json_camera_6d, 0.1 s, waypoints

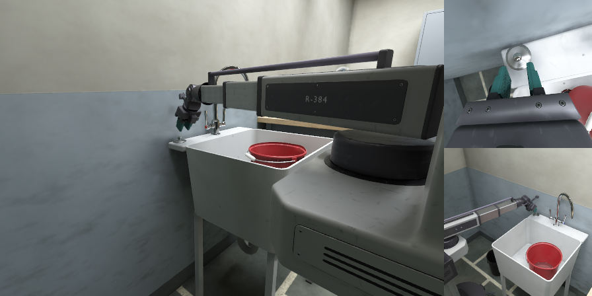R -178 -100 1042, -39 68 62, 72 -19 66, 32. Base. Camera 560, -1 -97 -26
{"arm": {"position": [-0.178, -0.100, 1.042], "rotation": [-0.567, -0.711, 0.416, 0.724, -0.190, 0.663], "gripper": 0.032}, "base": [0.000, 0.000, 0.000]}

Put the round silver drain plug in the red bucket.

{"arm": {"position": [-0.177, -0.054, 1.054], "rotation": [-0.556, -0.727, 0.403, 0.725, -0.187, 0.663], "gripper": 0.032}, "base": [-0.001, 0.000, 0.000]}
